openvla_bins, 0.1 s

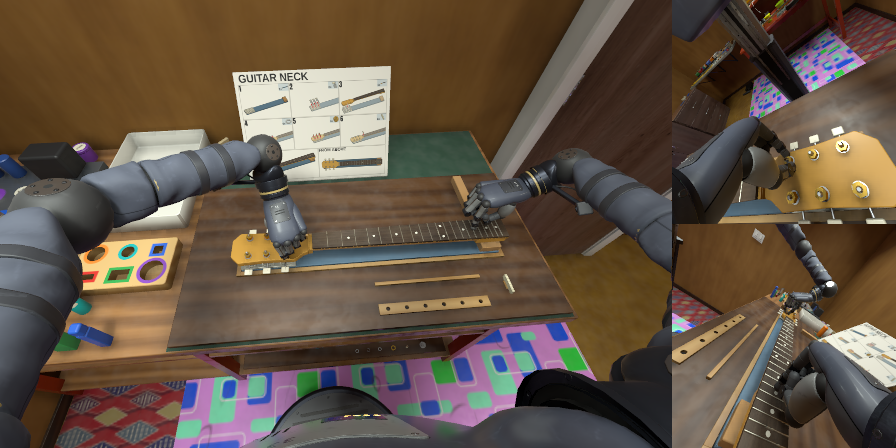R 326 3 691, -32 65 69, -94 -14 -30, 0, tips 21 44 80, 18 41 121, 6 43 75, -10 40 66, -22 39 60. L -119 61 660, 0 58 81, -35 -76 55, 1, tips 17 -36 124, 16 -58 125, 6 -45 63, -10 -42 56, -22 -41 51. Base. Head -9 54. Camera 1492, 0 -59 -81

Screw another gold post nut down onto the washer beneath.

128 128 128 128 128 128 1 128 128 128 128 127 127 128 128 128 128 128 128 128 128 128 128 128 128 129 151 160 0 128 128 128 128 128 128 128 128 128 128 128 128 128 128 128 128 128 128 128 128
